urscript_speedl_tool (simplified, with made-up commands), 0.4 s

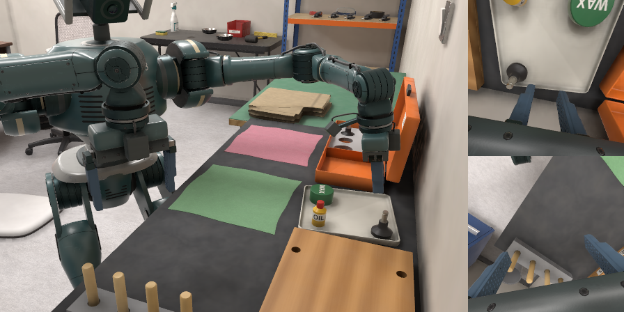R -159 332 575, 0 100 0, 86 0 50, 110. L 309 404 748, 18 98 -6, 35 0 94, 34. Base. Camera 494, 0 42 91, 100 -1 0

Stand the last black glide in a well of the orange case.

right: speedl(in_tool([0.000, 0.000, 0.000, 0.00, 0.00, 0.00]), a=5)
right: rq_move(0)
left: speedl(in_tool([-0.028, -0.137, 0.005, 0.00, 0.00, 0.00]), a=5)
left: rq_move(177)
set_base([0.000, 0.000, 0.000])
